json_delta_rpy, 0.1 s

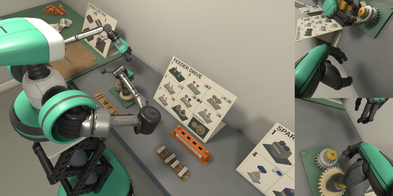R 428 72 87, 0 0 -100, 77 64 0, 43, tips 19 18 125, 24 75 125, 6 75 125, -10 40 66, -22 39 60. L 562 228 143, 43 0 -90, 16 98 8, 44, tips 15 -17 124, 24 -76 125, 7 -76 125, -10 -40 66, -22 -39 60. Base. Camera -30 -687 938, 43 51 -75, 76 -65 0

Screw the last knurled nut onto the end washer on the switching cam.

{"right": {"position": {"x": 4.9, "y": -1.5, "z": -0.3}, "grip": 0.32, "thumb": {"thumb_x": -0.7, "thumb_y": 1.1, "thumb_z": -0.3}}, "base": {"forward": 0.3, "left": 0.3, "turn_left": 0.0}}
